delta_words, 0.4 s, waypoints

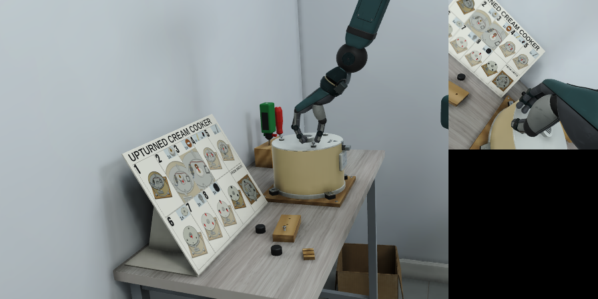R 205 308 1242, 0 100 0, -89 0 46, 22, tips 15 28 124, 24 65 126, 6 65 125. Base. Camera 499, -2 25 97, 100 10 0

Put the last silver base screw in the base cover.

R left 60 down 82 near 125 ccw 17 open 1t500500500i500500500m500500500 B500500500
